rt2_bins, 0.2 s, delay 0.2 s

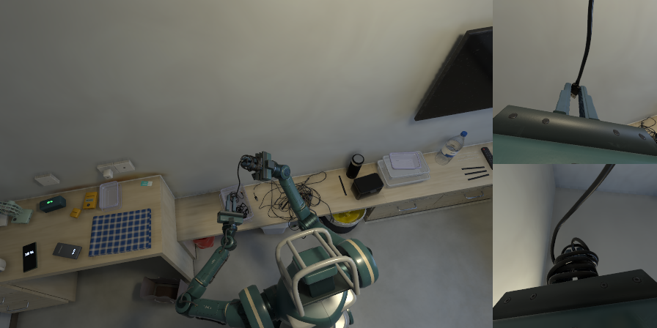R 521 28 922, 12 68 73, -88 41 -23, 9. L 550 116 606, 90 -43 8, -36 -83 -42, 16. Base. Camera -92 217 1998, 48 -15 -86, -40 -91 -7

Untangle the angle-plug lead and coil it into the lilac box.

0 128 127 132 128 128 128 255 128 128 128 128 128 128 255 128 128 128
